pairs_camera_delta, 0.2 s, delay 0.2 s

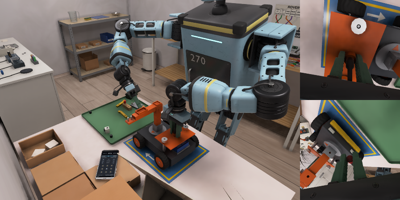R -52 38 1107, 48 87 -12, -1 14 99, 13. L 109 141 908, 2 86 51, -63 -38 67, 23. Base. Camera 1517, -2 -86 -51

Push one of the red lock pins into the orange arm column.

R: position x=+24 y=+21 z=-41 rotation rx=+16.1 ry=+32.0 rz=-5.4 grip=-13 | L: position x=+0 y=+0 z=+0 rotation rx=+0.0 ry=+0.0 rz=-0.1 grip=-23 | base forward=+0 left=+0 turn_left=+0.0
